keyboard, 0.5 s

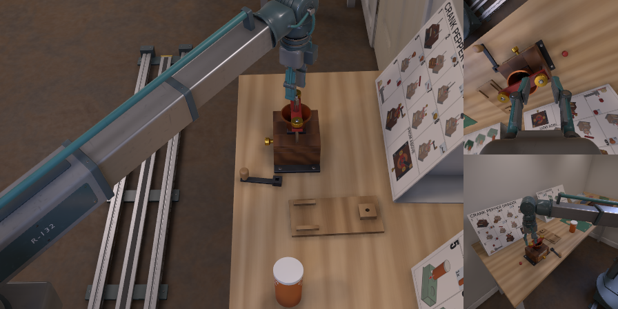R 84 938 1083, 0 100 0, 47 0 88, 40. Camera 1096, -5 73 68, 100 7 0

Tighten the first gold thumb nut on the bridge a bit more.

> a2 r77 s32 q16
